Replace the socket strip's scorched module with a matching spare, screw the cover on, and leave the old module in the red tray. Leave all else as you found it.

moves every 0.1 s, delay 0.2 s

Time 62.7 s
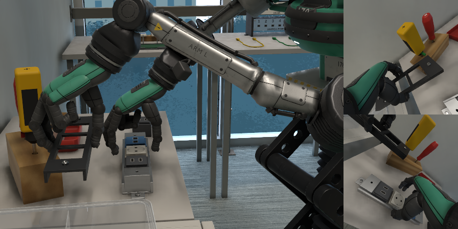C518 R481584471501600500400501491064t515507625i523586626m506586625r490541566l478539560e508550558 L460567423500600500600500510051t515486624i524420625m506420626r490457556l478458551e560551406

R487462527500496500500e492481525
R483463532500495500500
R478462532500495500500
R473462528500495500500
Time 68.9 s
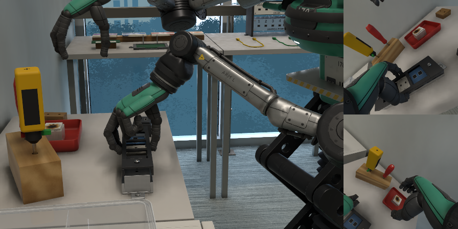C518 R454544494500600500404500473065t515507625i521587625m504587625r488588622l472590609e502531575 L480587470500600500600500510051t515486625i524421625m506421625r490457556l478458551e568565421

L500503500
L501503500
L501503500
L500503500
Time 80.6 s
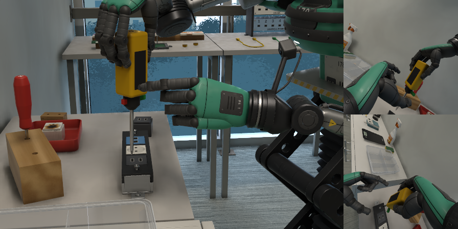C518 R484538446500600500437500423036t515521624i521571625m504571625r487571622l472567609e497529540 L496551437420515558559538572055t515501624i515405625m506456574r490460566l479461560e631570426

hold
L498500502
L494501505
L489501508500501501500
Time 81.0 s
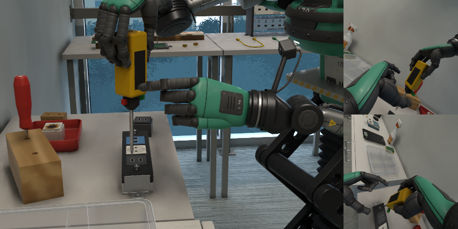C518 R484538445500600500437500422036t514521624i521571625m504572625r488572622l472567609e497529540 L495551438420515558559538572055t515501624i515405625m506456574r490460566l479461560e631570426

L485501511500502501500i500502500
L484501512499502500500t500499500i500501500
L484501512499502500500t500498500i500501500
Rt503540485m501487496r501492498 L486502511
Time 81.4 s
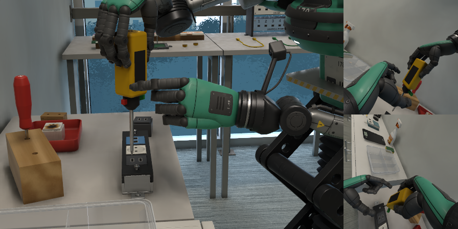C518 R484538445500600500437500422036t514521624i521571625m504572625r488572622l472567609e497529540 L490552441421514560560538570055t515501624i515407625m506456574r490460566l479461560e624573427

L489502509i500501500
R501498500 L493501507
L496500504
hold
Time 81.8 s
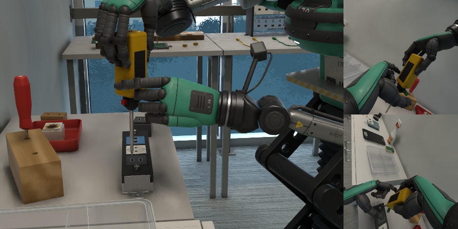C518 R484538445500600500437500422036t514520624i522571625m505571625r488572622l472567609e497529540 L484553446422514561561539569052t515499624i515407625m506456574r490460566l479461560e619575430

hold
Lt500498500i500504500
Lt500492500i500509500
Lt500489500i500513500
Lt500489500i500506500
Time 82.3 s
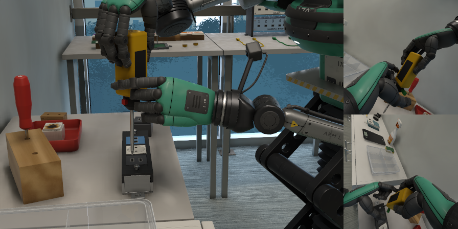C518 R484538445500600500437500422036t514520624i522571625m505571625r488572622l472567609e497529540 L484553446422514560561539569047t515496625i515412625m506456574r490460566l479461560e618575430

L500500500t500497500i500505500
Lt500497500i500500501
Lt501497500i501506500m500500499r500500499l500500499
Lt501489499i501513499m500500497r500500497l500500497
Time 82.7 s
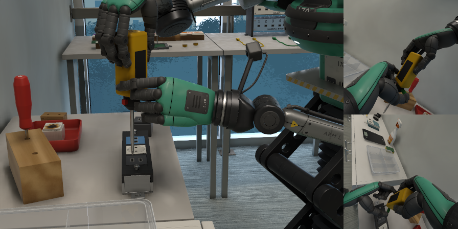C518 R484538445500600500437500422036t514520624i522571625m505571625r488571622l472567609e497529540 L484553446422514560561539569036t515488625i515418626m506456574r490460566l479461560e618576430

Lt501484498i502518497l501500497
Lm500500497r500500497
Lt501487498i502518497m500500497r500500497l501499498
Rt503540485m500488496r500493498 Lt500493499i501513498m500500497l501500498
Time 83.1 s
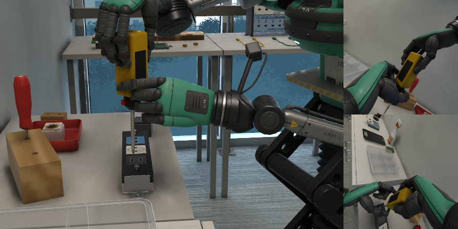C518 R485538446500600500437500422036t515520624i522570625m505571625r488571622l472567609e497529540 L484553446422514560561539570025t516480624i515423625m506456572r490460563l479461557e618576430

Lt499496500i500510499m501500497r500500497l500500498
Lt499498500i500507500m500500498
Lt500499500i501502500m500500501r500499500l500499500
Lt501500500i501500500r500500502l500500501
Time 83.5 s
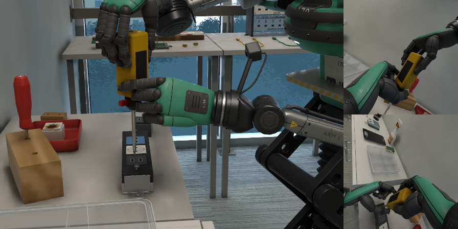C518 R484538446500600500437501422036t515520624i522571625m505571625r488571622l472567609e497529540 L484553446422514560561539570025t516480624i515423625m506456568r490460560l479460555e618576430

Lt501501500i501499500
Lt500502500i500499500
Lt500503500i500499500
Lt500507500i500496500m500500501l501500501
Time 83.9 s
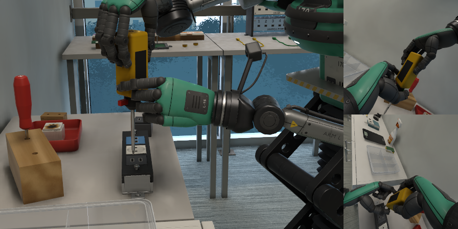C518 R484538445500600500437500422036t515520624i522571625m505571625r488571622l472567609e497529540 L484553446422514560561539569029t516481624i515419626m506456569r490460562l479460555e618576430

Lt499512500i500490499m500500503r500500502l500500502
Lt499511500m500500504
Li500496500r500500502l500500502
Li500501500m500500502r500500502l500500502
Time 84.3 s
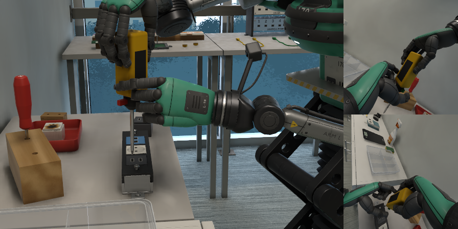C518 R484538445500600500437500422036t515520624i522571625m505571625r488571622l472567609e497529540 L484553446422514560561539569043t515492624i515411625m506456572r490460563l479460557e618575430

hold
L501499500t500502500i500499500r500500502
L505498496
L511498491t500502500
L520497482499500500500t500505500i500496500
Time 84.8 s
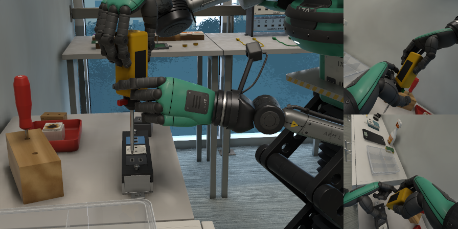C518 R484538445500600500437500422036t515520624i522571625m505571625r488571622l472567609e497529540 L484553445422514560561539569048t515496624i515410625m506456574r490460566l478460559e619575429

L525497474497501498500i500496500
L519498472490505493500
L509500474482508487500
L502501474478509484500e492440416
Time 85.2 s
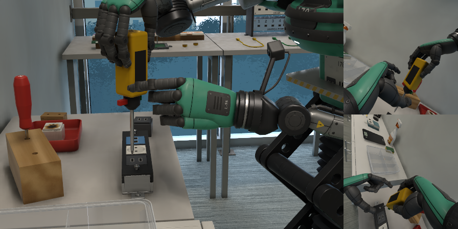C518 R484538446500600500437500422036t515520624i522571625m505571625r488571622l472567609e497529540 L493552436424523561565540565054t515500624i515406625m506456574r490460566l478460559e628567415

L500503473476510484500e486423420
L501504475475511483500
L502504477474511482500e477412451
L504503478474510482500e481435473
